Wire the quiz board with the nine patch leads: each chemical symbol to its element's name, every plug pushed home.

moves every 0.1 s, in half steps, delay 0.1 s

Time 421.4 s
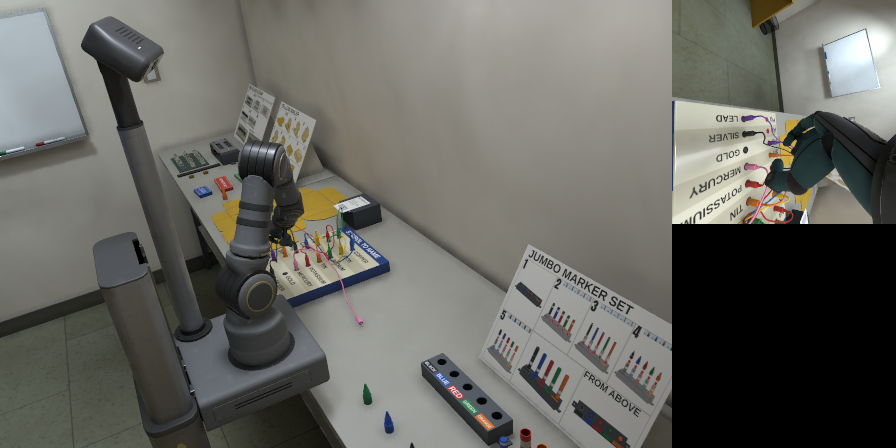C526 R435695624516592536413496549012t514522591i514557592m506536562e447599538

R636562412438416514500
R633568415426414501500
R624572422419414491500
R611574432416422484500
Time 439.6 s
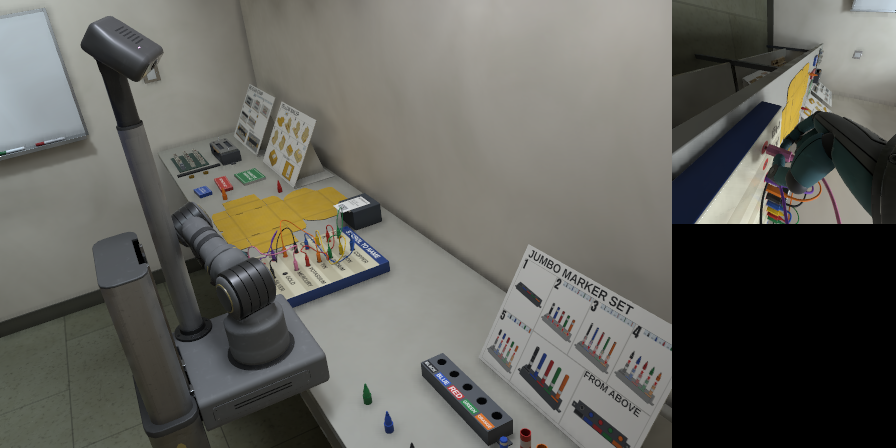C526 R400726661571564529463499593003t515528590i515548592m506538552e392641567

R503516499497532501500
R503516497497532501500
R503518497498534499500
R503514497498532499500
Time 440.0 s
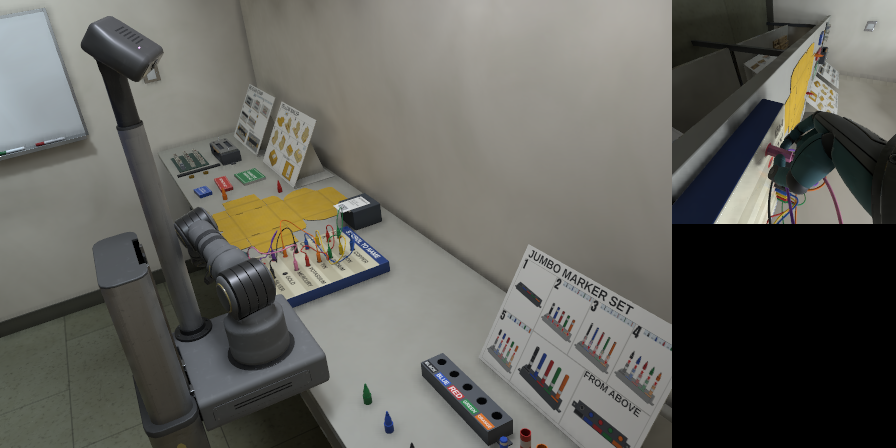C526 R400727661575564516479500598003t514528590i515547592m506538552e394647569

hold
hold
R502512494499506502500
hold
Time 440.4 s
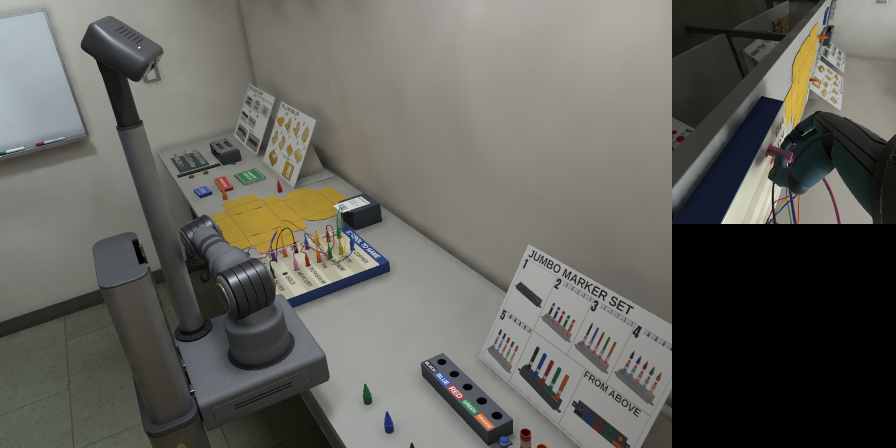C526 R400727661576564507491500600003t514528590i516547592m506538552e395653571

hold
hold
R502506494t503509496i502491495
R502500494t500499500i500499500
R502500494498500499500i500501500
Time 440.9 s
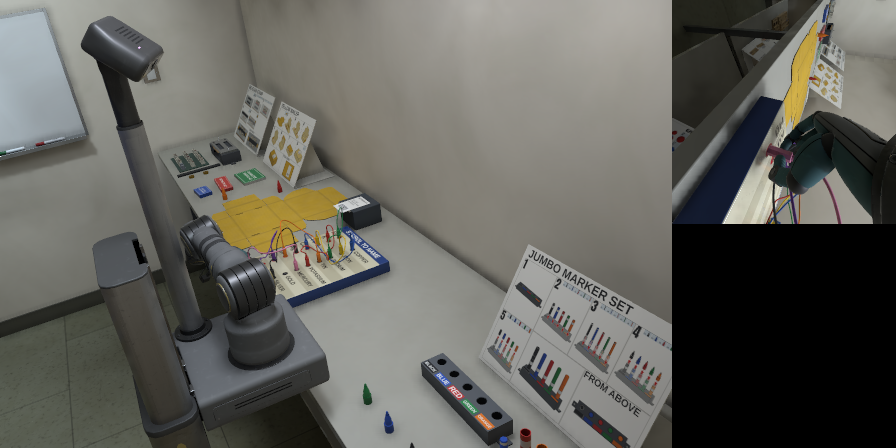C526 R400727661576564507492499600003t514528590i516548592m506538552e395653571

R501496496t500498500
R497482497t500497500i499502499
R491464496t500497500i499502499
R474442496t500494500i499508499m500499504
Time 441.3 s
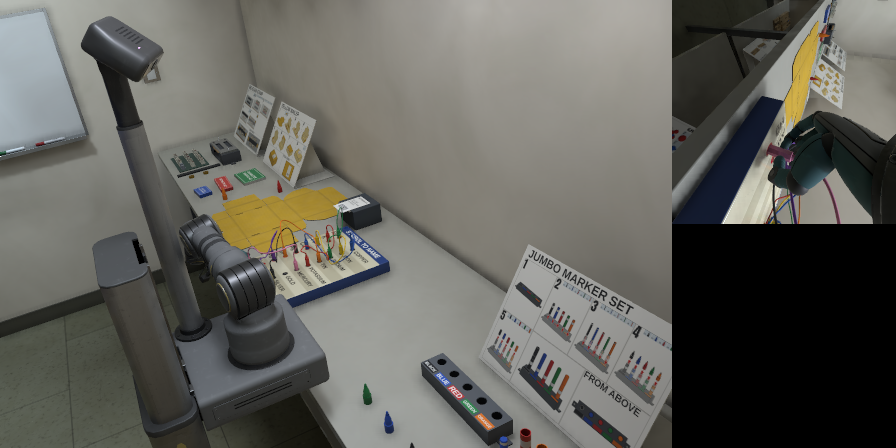C526 R400727661576564506492500600006t514526590i515550592m506538552e395652571

R461422495t500497500m500498506
R451400493m500499507
R451378493i500502500m500500505
R464356494499500504500m500500504
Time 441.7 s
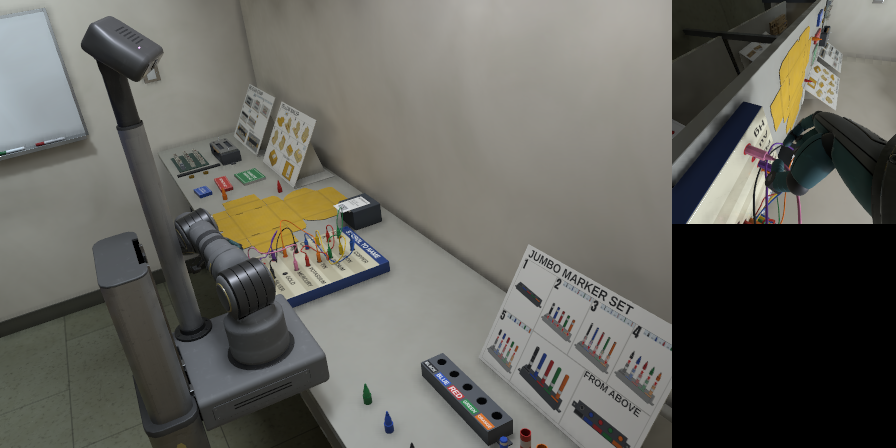C526 R394716660576564507492500600013t514522590i515557591m506536558e394646569

R485342490495502507500
R528352468483504506500
R568374443471508503500
R601408420457508500500
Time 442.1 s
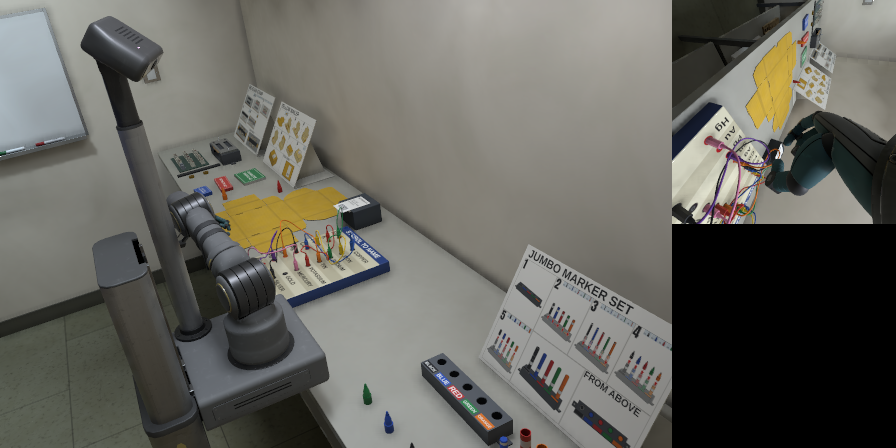C526 R390693659575566504492502600013t514522590i515558591m506536562e396633566

R622434406448510501500
R631454399443508503500
R637468395438508505500
R640476392436506509500
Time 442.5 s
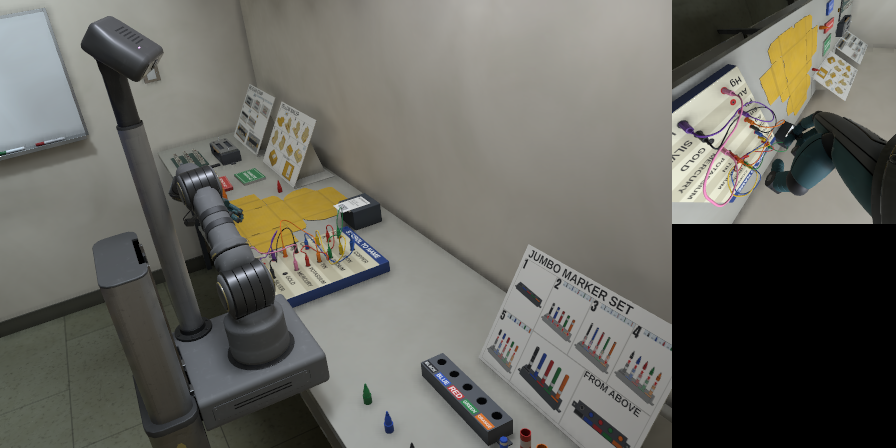C526 R407681645574565485496526596013t514522590i515558591m506536562e407615560

R640482392435506513500
R641488391436504520500
R641492391436504524500
R643494391440506532500
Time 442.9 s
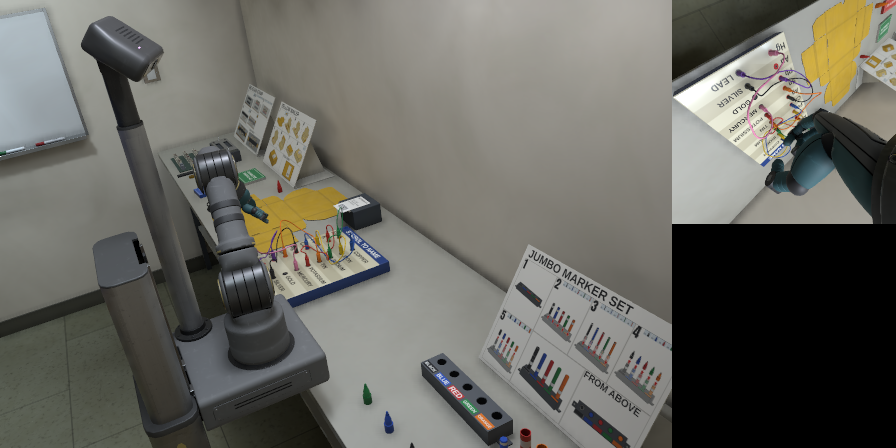C526 R428677628570560462496557582013t514522590i515558591m506536562e419606554

R643496391442506537500
R645498392449508546500
R645498390456510551500
R646500388464514559500
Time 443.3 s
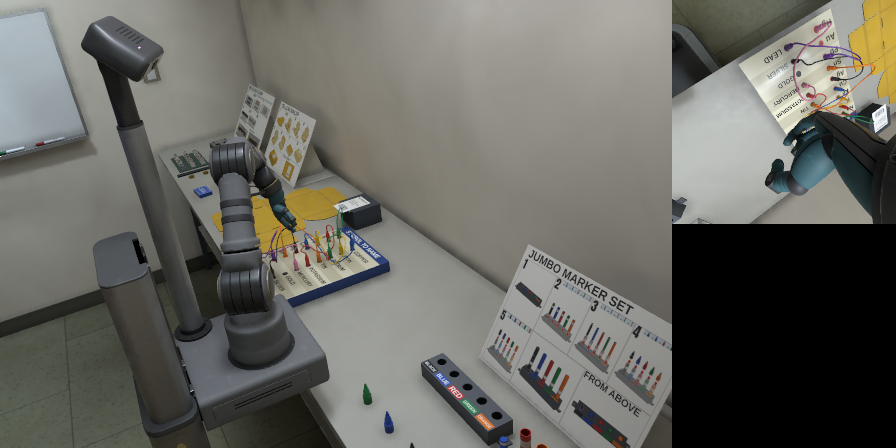C526 R450676610558557442485578561013t514522590i515558591m506536562e430602549

R646500388475518563500
R646502388487520566500
R646504388499522566500
R645506386513526565500
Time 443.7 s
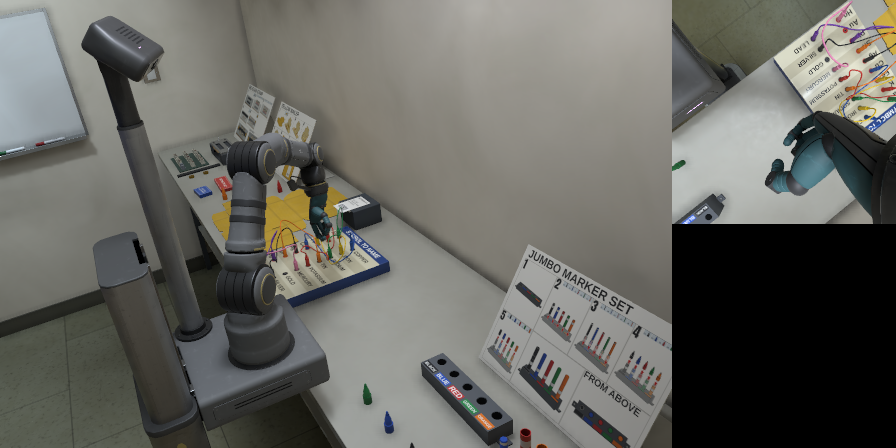C526 R471676592533561428463578550013t514522590i515558591m506536562e442601545

R645508386524528564500
R646512384536532560500e594530471
R644516383546532553500
R639524385552534542500
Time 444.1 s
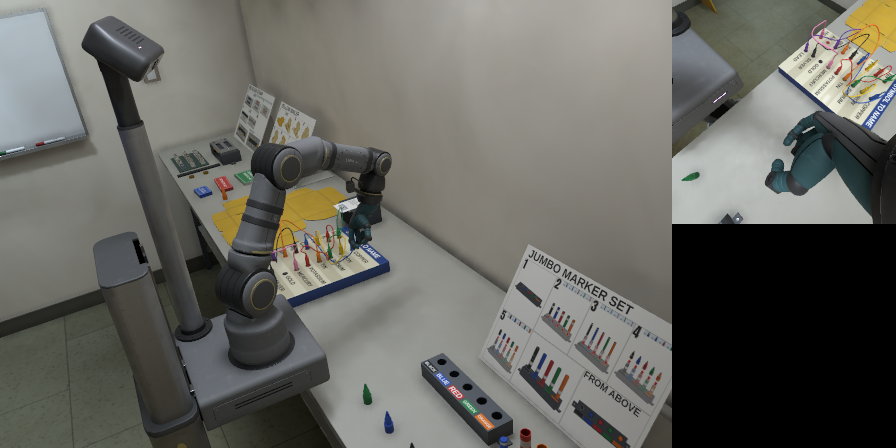C526 R493678575498574433447556564013t514522590i515558591m506536562e456604541

R631530389553534534500
R616536400550532525500
R600542411546530519500
R580548429539526516500
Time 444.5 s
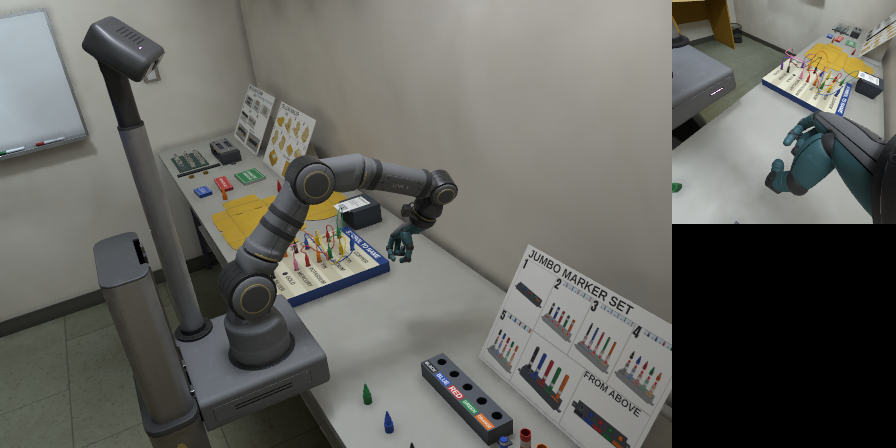C526 R513683558470586458452524584013t514522590i515558591m506536562e472612534

R562554443532520513500
R541552463522514509500
R524546477515510506500
R511532489
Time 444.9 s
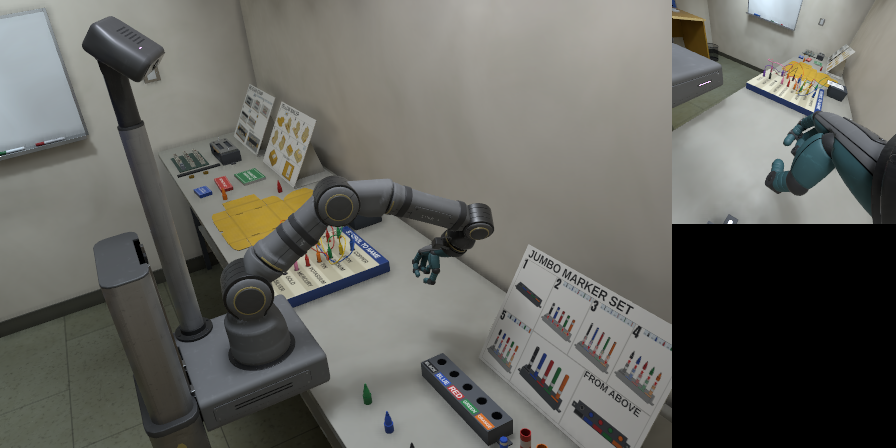C526 R524691549460589480462504592013t514522590i515558591m506536562e483622526

R504518495504502501500
hold
hold
hold
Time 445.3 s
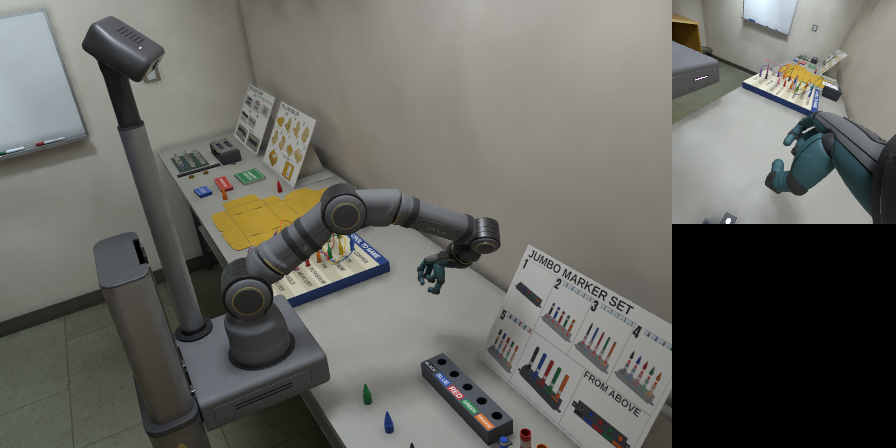C526 R525695548458589484464500593013t514522590i515558591m506536562e485625525

hold
hold
hold
R498500499
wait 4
B499497500
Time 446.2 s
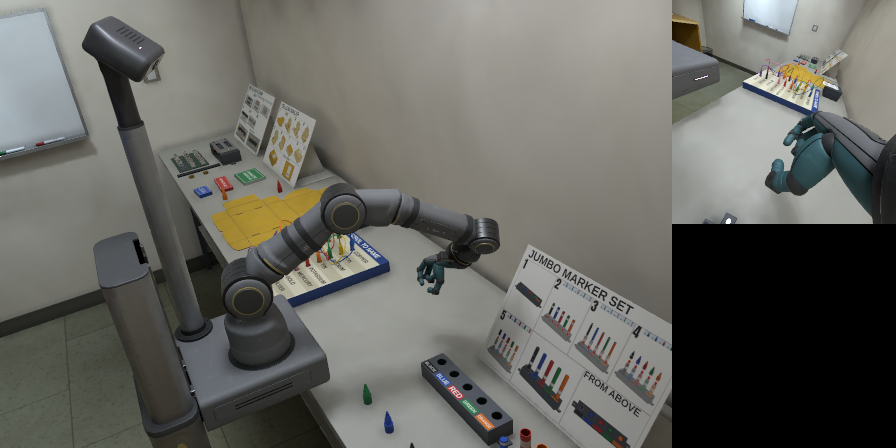C526 R524695548458589484464500593013t514522590i515558591m506536562e485624525

B498490500
B497483500
B495476500
B493470501
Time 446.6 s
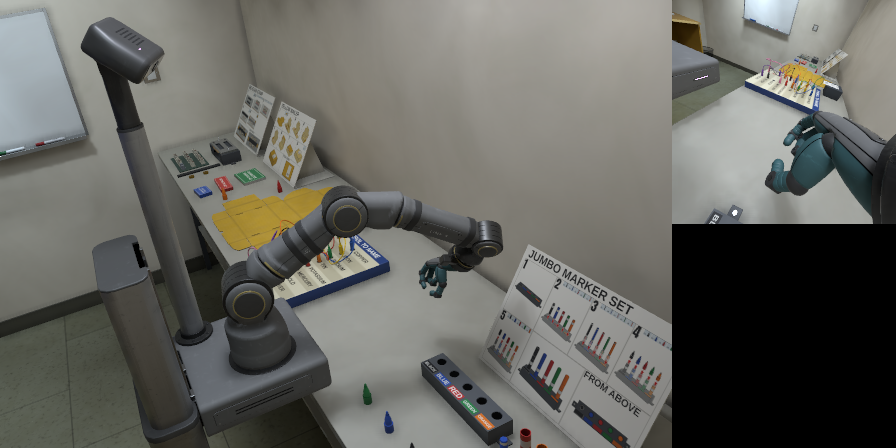C526 R526695543458589484464500593013t514522590i515558591m506536562e486624521

B492464501
B491458501
B490452500
B489447500
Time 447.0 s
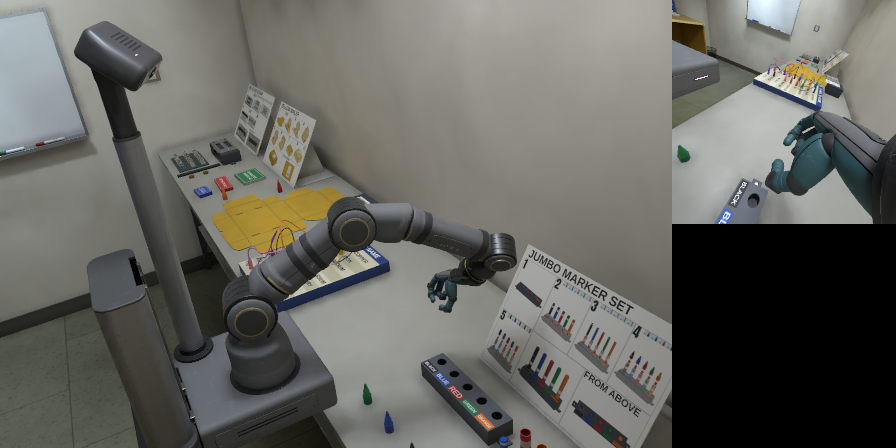C526 R529695527458589483464500593013t514522590i515558591m506536562e489624506

B488442501
B487438501
B486435501
B486432501
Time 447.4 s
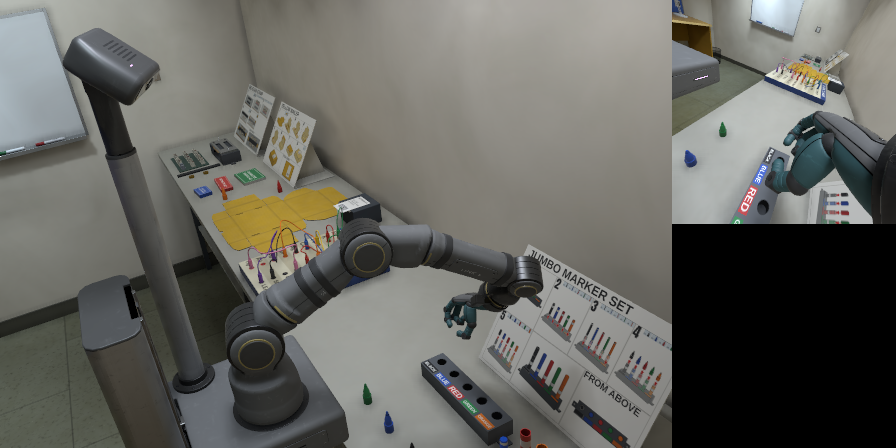C526 R534695501458589483463500593013t514522590i515558591m506536562e494624482

B486430501
B485429501
B485429501
B485429501
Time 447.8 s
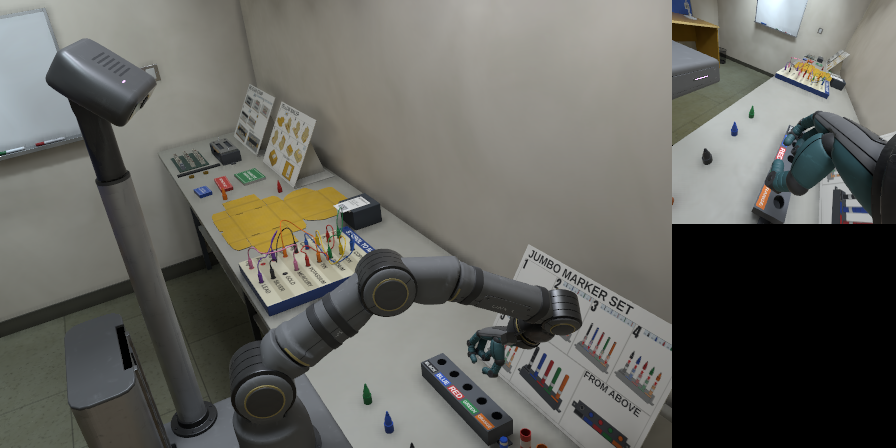C526 R541695472458589483463500593013t514522590i515558591m506536562e501624452

B485429501
B485430501
B486433501
B486436501
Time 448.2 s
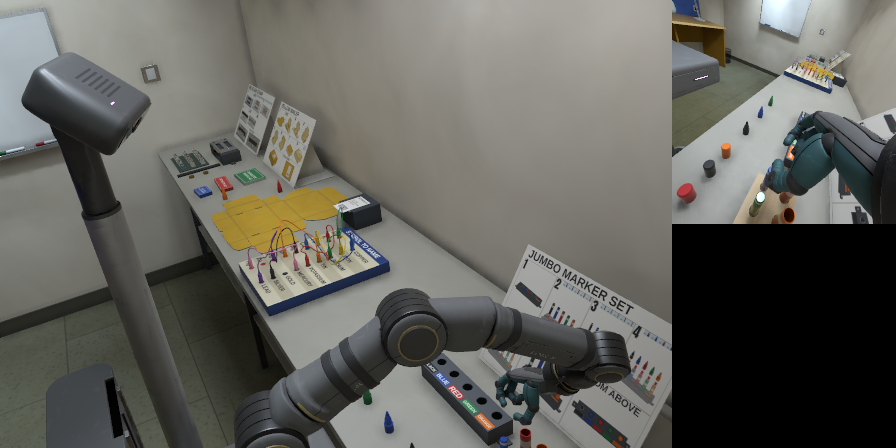C526 R548695441458589483463500593013t514522590i515558591m506536562e507624422

B487439501
B488443501
B489448501
B490453501
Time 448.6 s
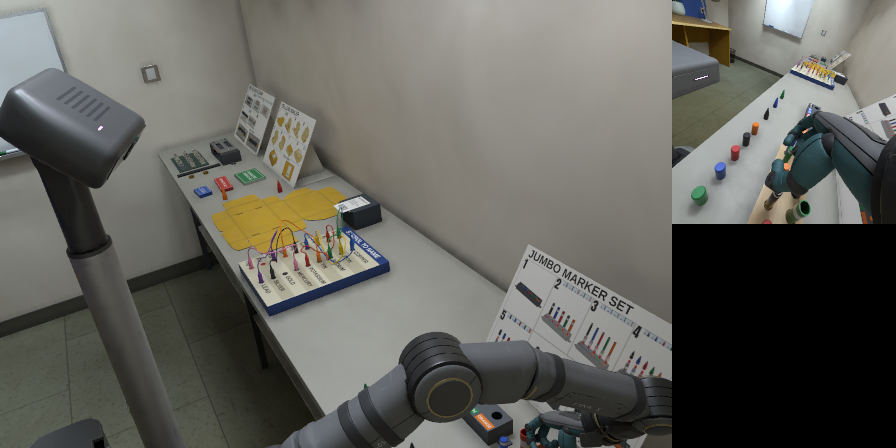C526 R553695416458589483463500593013t514522590i515558591m506536562e513624396

B491458500
B493464500
B494471501
B495478501
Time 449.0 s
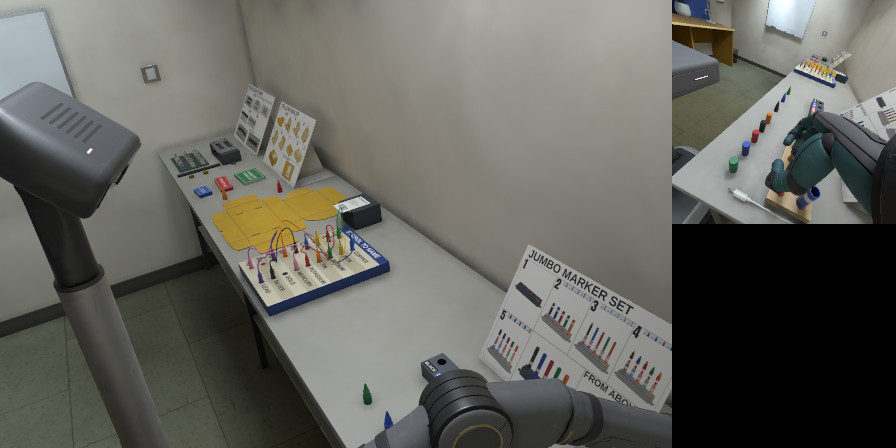C526 R557695399458589483462500593013t514522590i515558591m506536562e517624377

B497484500
B498491500
hold
hold
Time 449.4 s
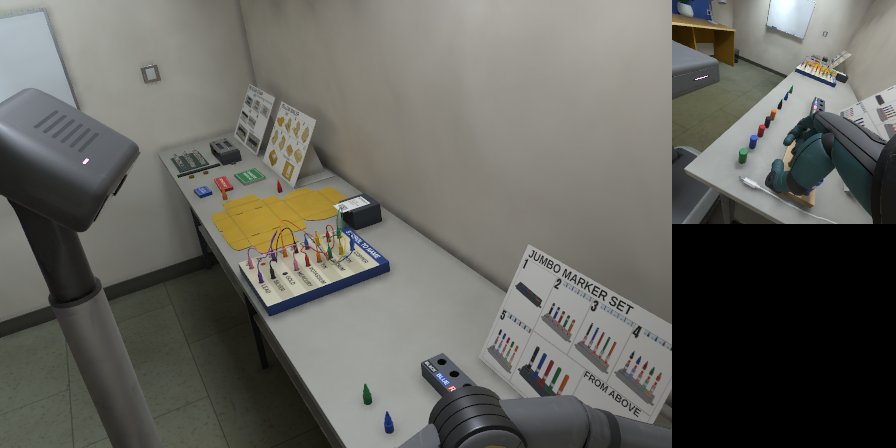C526 R559695393458589483462500593013t514522590i515558591m506536562e519624370

hold
hold
hold
R496512499
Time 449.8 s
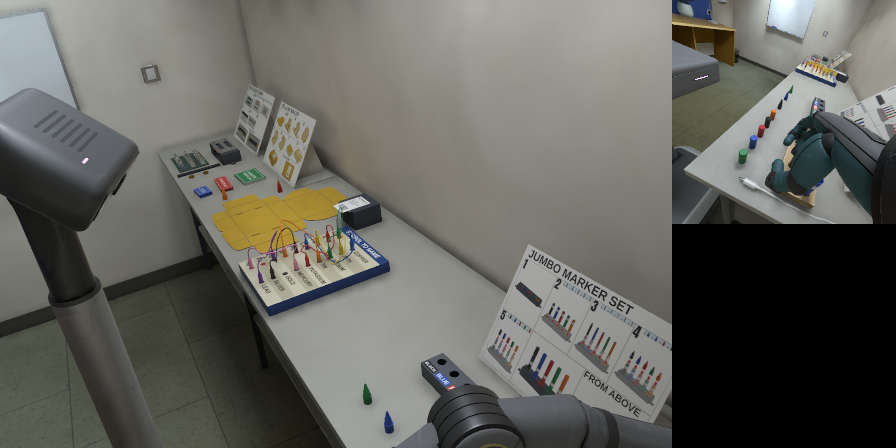C526 R558695394458589483462500593013t514522590i515558591m506536562e519624370

R494528498
R491550494500498500500
R490566494500496500500
R486584492
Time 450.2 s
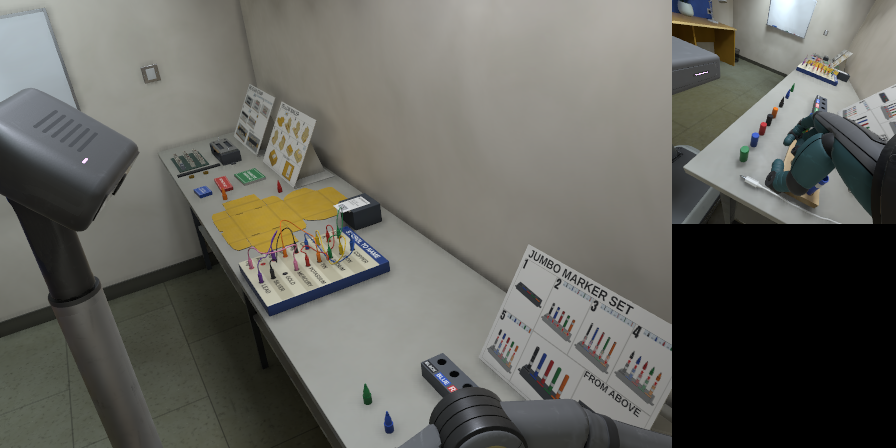C526 R557700393458589483462500592013t514522590i515558591m506536562e519625370

R483596493500496500500
R485598494500496500500
R488594497500496500500
R490582498
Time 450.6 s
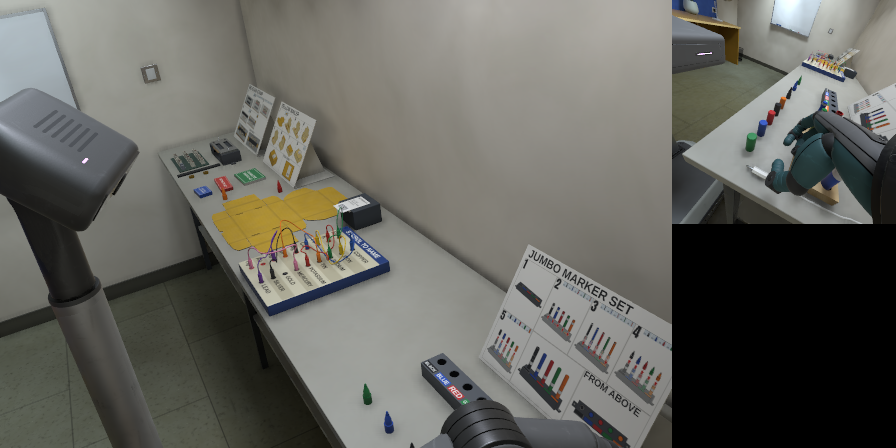C526 R555714392458589482460500592013t514522590i515558591m506536562e522631371

R494570500
R496556500
R497544501
R498528499
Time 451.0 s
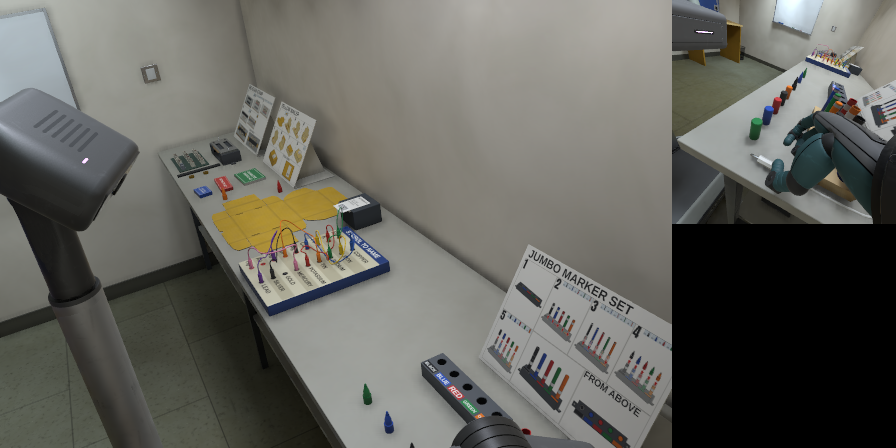C526 R554726392458589481459500591013t514522590i515558591m506536562e525638371

hold
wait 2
R500500500
hold
hold
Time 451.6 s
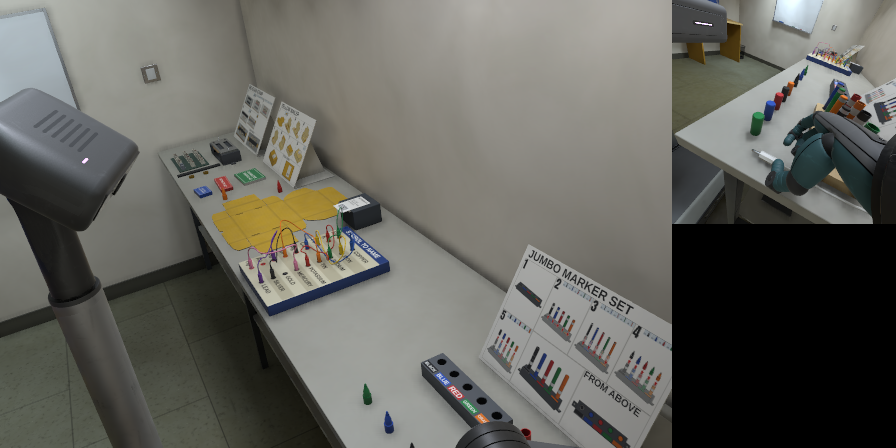C526 R554728392458589481459500591013t514522590i515558591m506536562e526640371

R491516505
R484534509
R478552511
R478560511
R484556509
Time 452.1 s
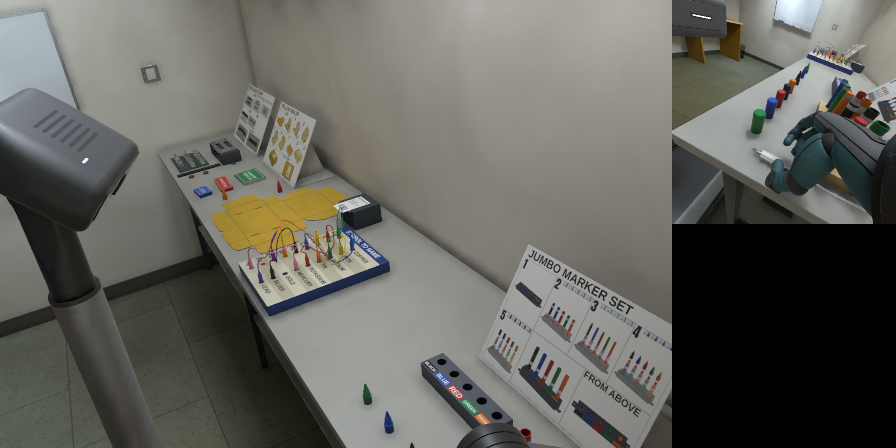C526 R552732393458589481459500591013t514522590i515558591m506536562e526641371

R490544504501500498500e503524508
R495528502e501516509
hold
hold
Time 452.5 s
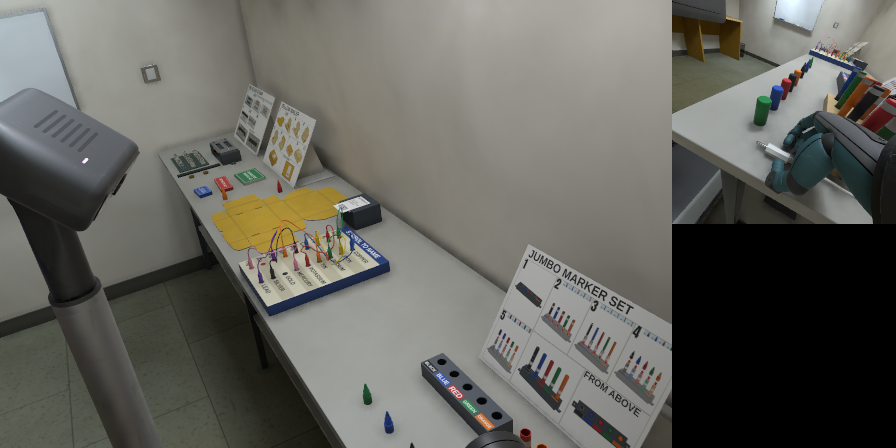C526 R550740395459589482459500591013t514522590i515558591m506536562e527646372

hold
hold
Rt501505500i500496500
hold
Ri500496500
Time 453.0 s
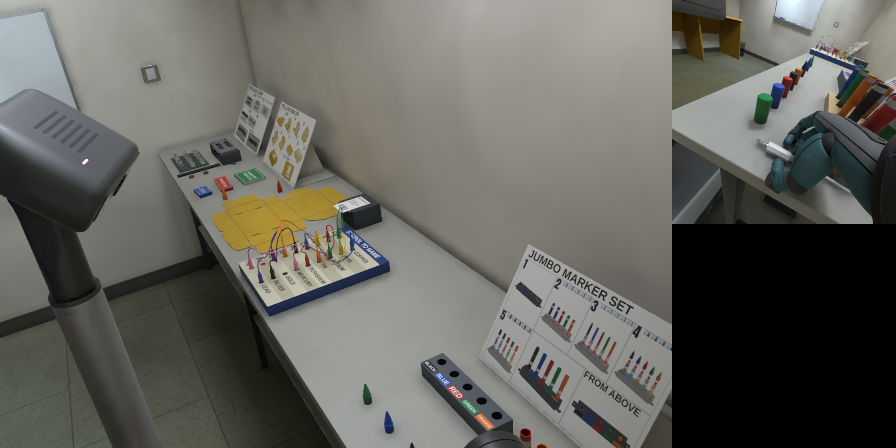C526 R550741395459589482459500591012t514522590i515557591m506536562e527646373

Ri500496500
Ri501496500
Rt500501500i501496500
Rt500502500i501496500
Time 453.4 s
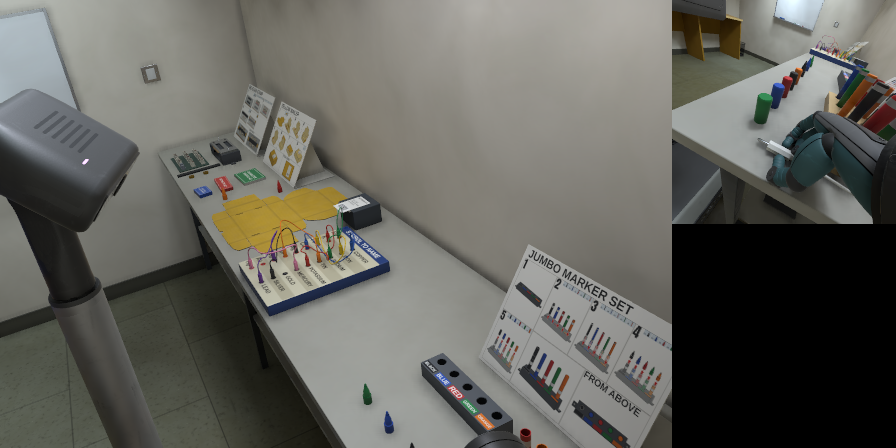C526 R550741395459589482459500591005t515527590i515552591m506536562e527646373

Rt500501500i500500501
Rt500501499i500498499
Rt500505497i500495497m500500498
Rt500507496i501492495m500500497
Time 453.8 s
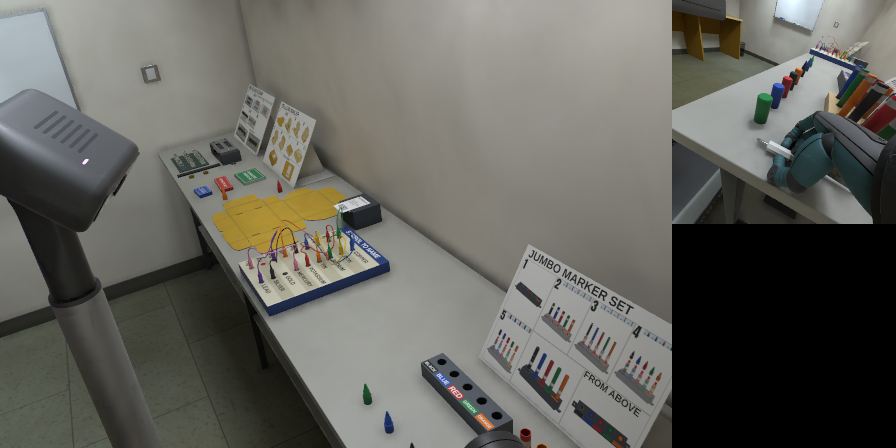C526 R550741395459589482459500591004t515527590i515550592m506536562e527646373

Rt500504498i501495498
Rt500503499i500497499m500500497
Rm500500497
hold
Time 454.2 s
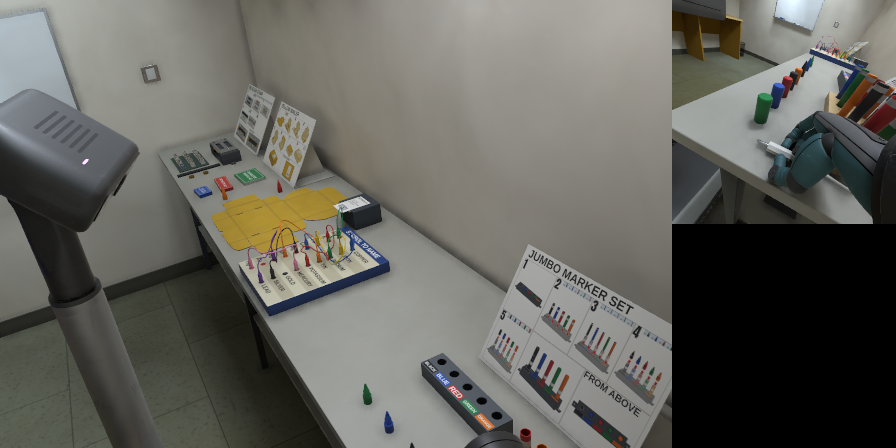C526 R550741395459589482459500591002t515528589i515549591m506536559e527646373

Rm500500497
hold
hold
R501486498t501505498i501494497m500501499
R499468497t501506498m500501499
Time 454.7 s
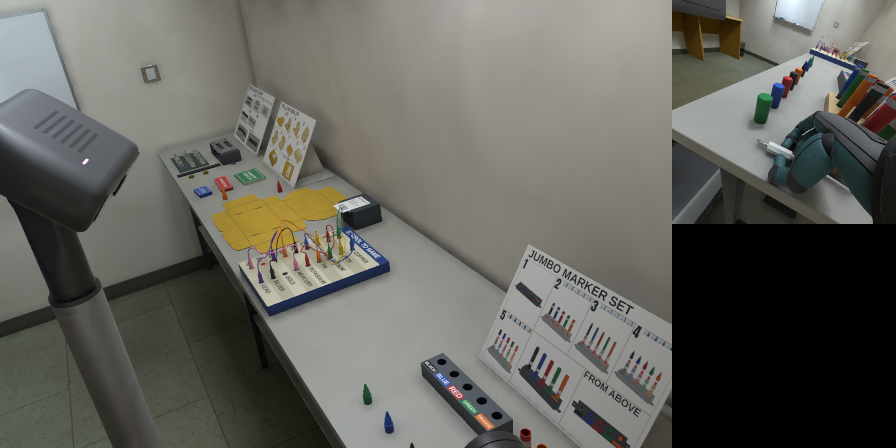C526 R550741395459589482459500591003t515528590i515549591m506537555e527646373

R498444495m500501499
R497422492m500501499
R497398492t501506498
R497378492t501508497i501492497
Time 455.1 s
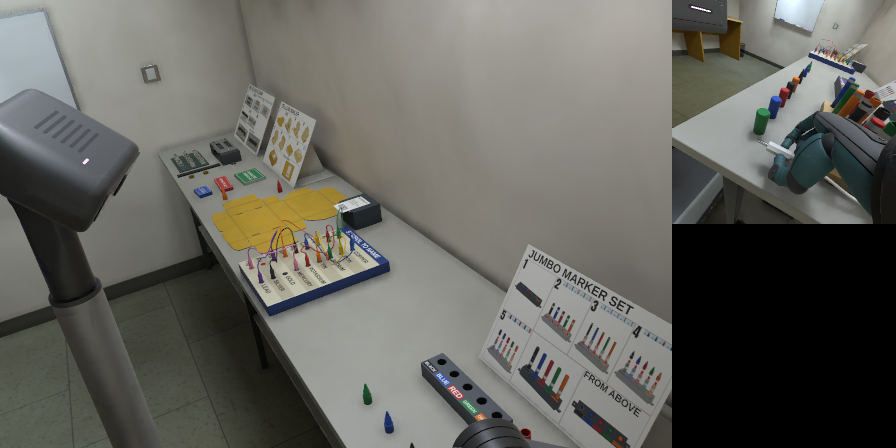C526 R550732394459589482459500591003t515528590i515549591m506538553e525640372

R496360494501500496500t501510496i502491496
R496350494504500489500t501511495i502489494
R495344496507500483500t502512494i503488493
R497342497510500480500t502514493i501487492
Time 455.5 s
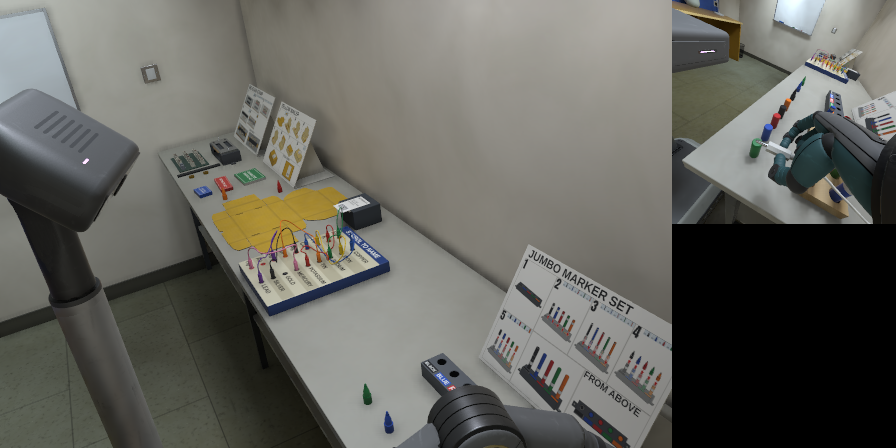C526 R549710393463591483459500591002t515528590i518548592m506538553e519625371

R500342500512500477500t503514492i501487491e420408485
R502344501512500475500
R506352502513500473500t502514492
R507362503513500473500
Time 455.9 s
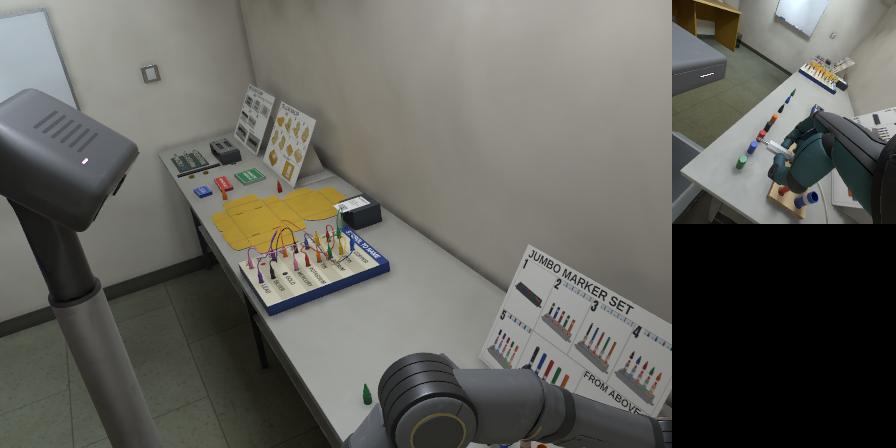C526 R550686393475596489460500591002t515529590i515548591m506538553e507609368

R509376504512500475500
R509386504512500477500t501510495i502491495m500500499
R509398504510500480500t501509496i502492496
R509404504510500480500t501506498i501494497
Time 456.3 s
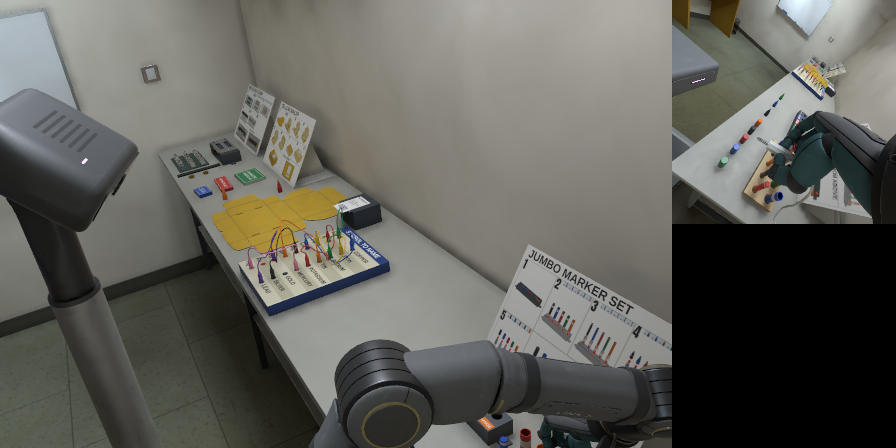C526 R552666394489599495460500591002t515529590i516548591m506538553e496601365

R509410504509500482500
R509412504509500482500
R511414504509500482500
R511414504507500481500
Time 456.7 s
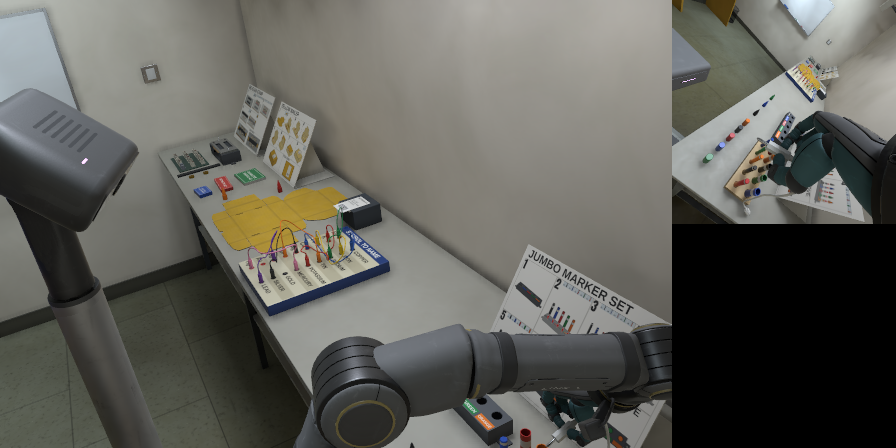C526 R553652395500600500460500592003t515528591i515548591m506538552e490598364

R511414504507500481500
R511414504507500483500
R511412504509500484500
R513412505509500484500
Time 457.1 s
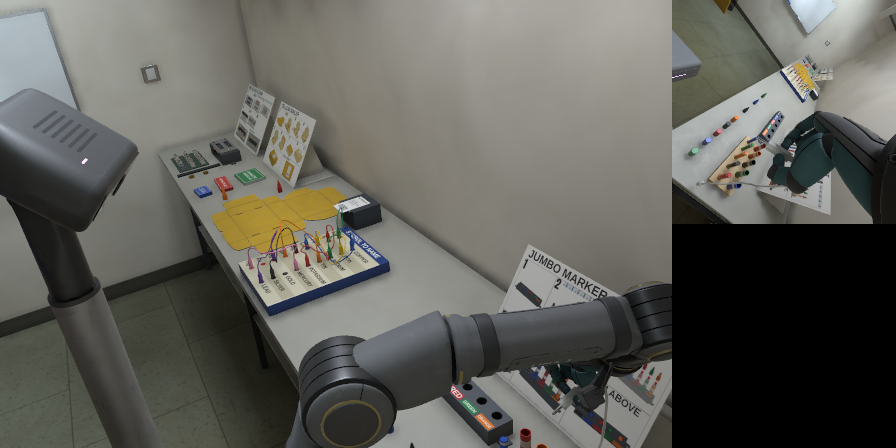C526 R555638396510599504460500591003t515528591i515548591m506538552e487597363

R513412505508500486500
R513410505506500485500
R513410505505500487500t500507496
R515412506505500487500t500507497
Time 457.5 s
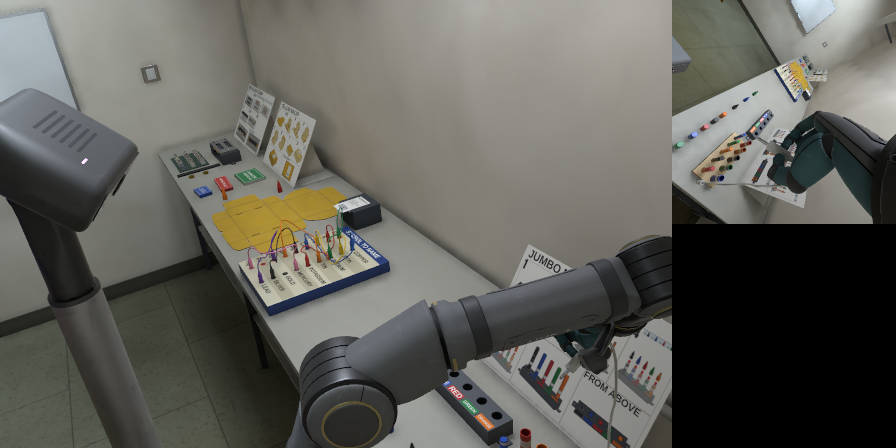C526 R557624397518598507460500592003t515528591i515548591m506538552e487597363

R513422505506500490500
R511434504t501508496i502493496
R507456503t501510495i502491495
R504476501501500498500t501508496i501492496
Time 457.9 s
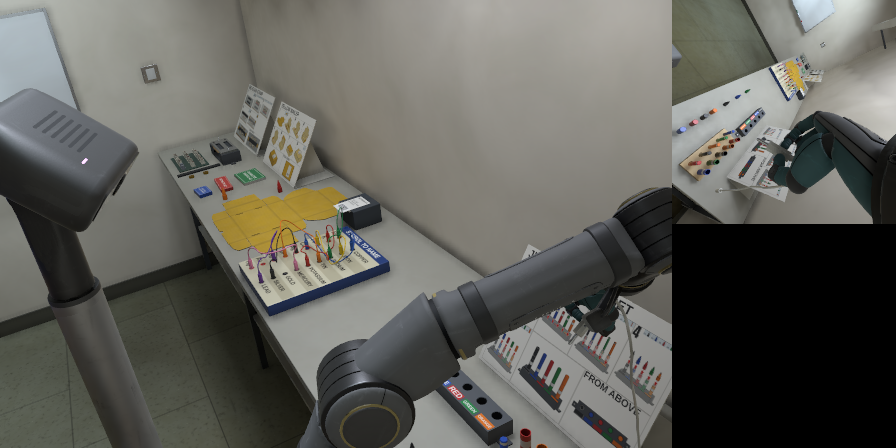C526 R559612398523597510460500592002t515528590i516548591m506538552e491599363

Rt501507497i500493496
Rt501506497i500494496
Ri501494497
hold
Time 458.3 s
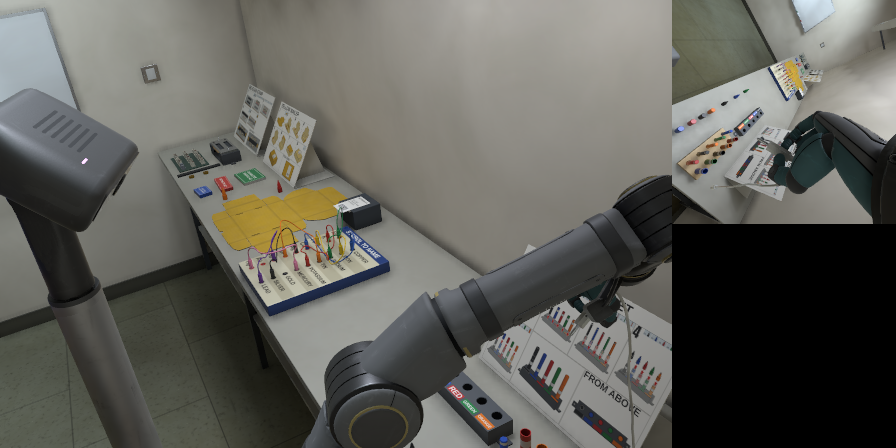C526 R560610398524597510460500592003t515528590i515548591m506538552e493600363

hold
hold
R503500499
R504500500
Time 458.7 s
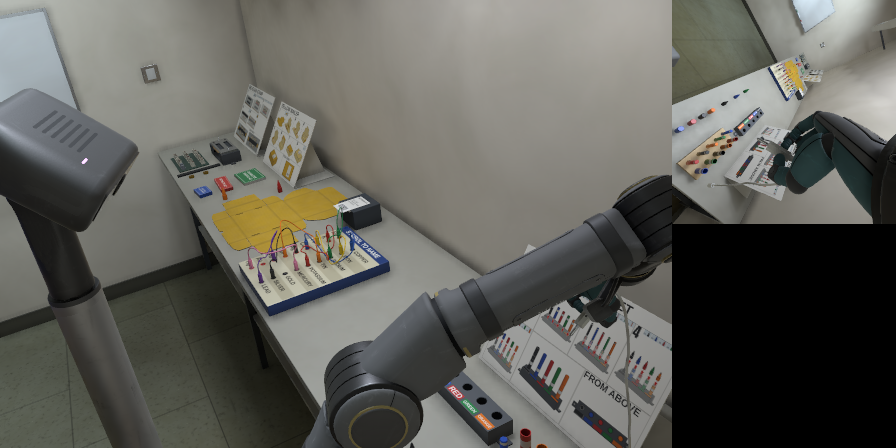C526 R560610398524597510460500592003t515528590i516548591m506538552e493600363

hold
hold
hold
hold
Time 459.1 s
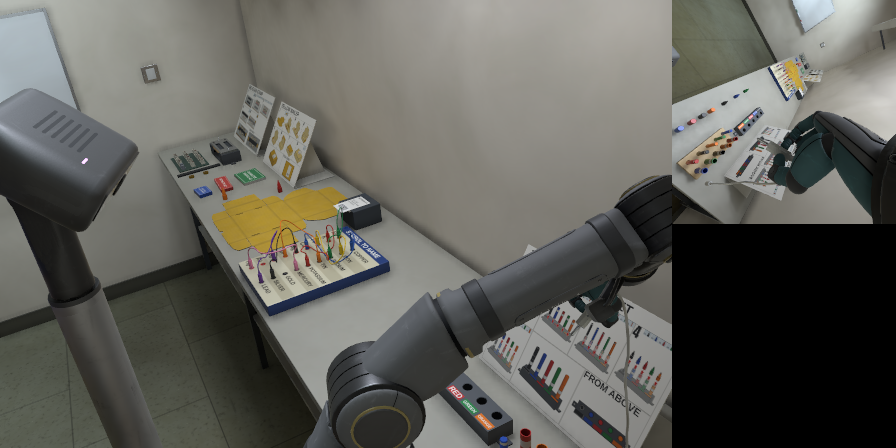C526 R560610398524597510460500592003t515528590i516548591m506538552e494600363

hold
hold
hold
hold
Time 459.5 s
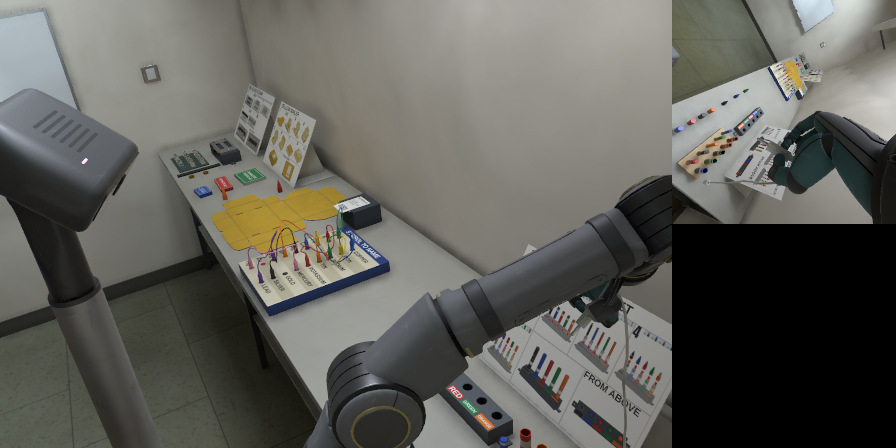C526 R560610398524597510460500592003t515528590i516548591m506538552e494600363

hold
hold
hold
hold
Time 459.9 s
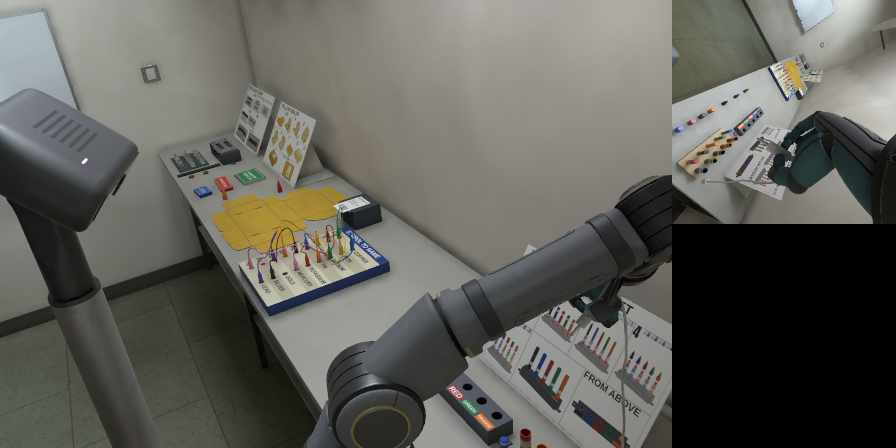C526 R560610398524597510460500592003t515528590i516548591m506538552e494600363

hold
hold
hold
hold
